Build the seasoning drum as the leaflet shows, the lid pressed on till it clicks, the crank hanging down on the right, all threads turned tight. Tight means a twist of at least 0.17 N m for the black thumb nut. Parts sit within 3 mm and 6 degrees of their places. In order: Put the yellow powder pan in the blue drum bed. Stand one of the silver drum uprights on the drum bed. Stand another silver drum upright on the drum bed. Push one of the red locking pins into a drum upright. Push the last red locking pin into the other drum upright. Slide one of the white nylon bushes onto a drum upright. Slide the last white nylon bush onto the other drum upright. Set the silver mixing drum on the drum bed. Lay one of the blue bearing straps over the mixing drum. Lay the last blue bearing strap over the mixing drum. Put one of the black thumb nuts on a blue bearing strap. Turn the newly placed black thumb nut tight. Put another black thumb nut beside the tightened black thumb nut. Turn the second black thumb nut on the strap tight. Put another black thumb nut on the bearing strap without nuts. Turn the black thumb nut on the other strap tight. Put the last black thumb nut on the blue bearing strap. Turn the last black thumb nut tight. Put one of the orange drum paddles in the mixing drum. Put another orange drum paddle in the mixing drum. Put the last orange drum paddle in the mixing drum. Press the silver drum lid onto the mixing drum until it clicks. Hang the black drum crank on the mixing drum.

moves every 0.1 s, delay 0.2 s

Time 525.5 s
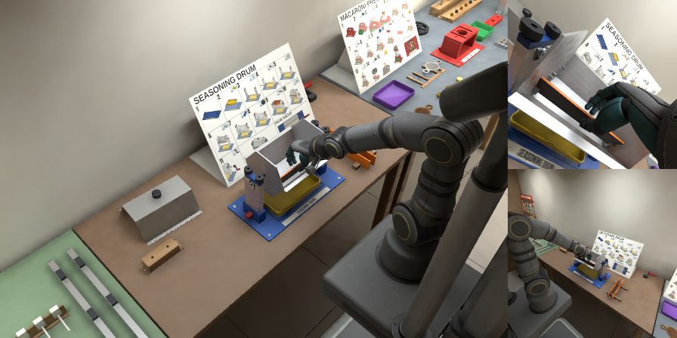C546 R529740488491599510440487579016t512525604i520554605m505554605e591650416

R503437507499497495500
R507432517498492487500
R512434527496485479500
R517449537494479473500
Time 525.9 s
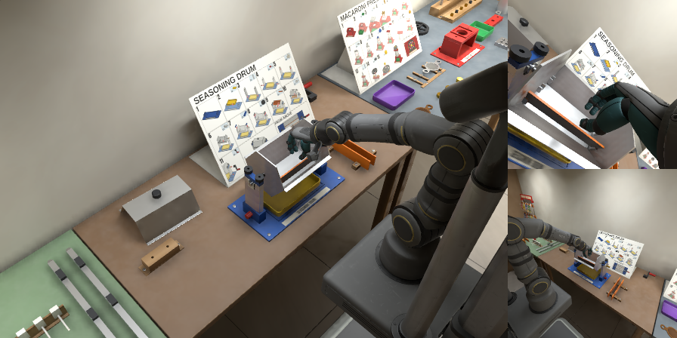C546 R530726489494599510438489578016t512525604i520554605m505554605e596650411

R522464542491474471500
R525481543489470473500
R528493543487467476500
R530503542486464481500
